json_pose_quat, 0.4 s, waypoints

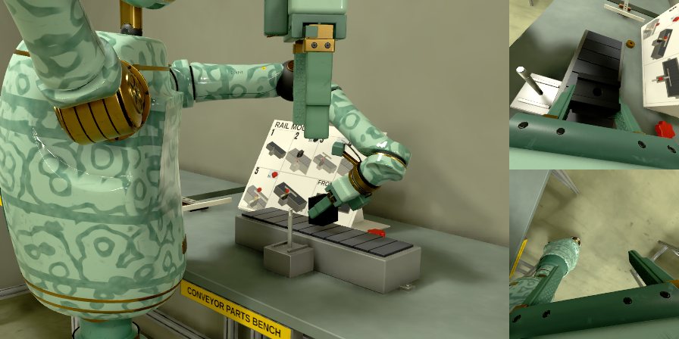R 322 -498 390, 0 0 -100, 0 -100 0, 110. L 439 223 118, -55 54 -64, 69 72 3, 58. Base. Camera 260 -1065 442, 2 98 -18, 100 -2 2
{"right": {"position": [0.322, -0.498, 0.390], "rotation": [0.001, 1.000, 0.000, 0.000], "gripper": 0.110}, "left": {"position": [0.439, 0.223, 0.118], "rotation": [0.391, -0.330, -0.842, -0.170], "gripper": 0.058}, "base": [0.000, 0.000, 0.000]}

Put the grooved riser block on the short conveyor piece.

{"left": {"position": [0.433, 0.224, 0.104], "rotation": [0.410, -0.338, -0.831, -0.164], "gripper": 0.048}}
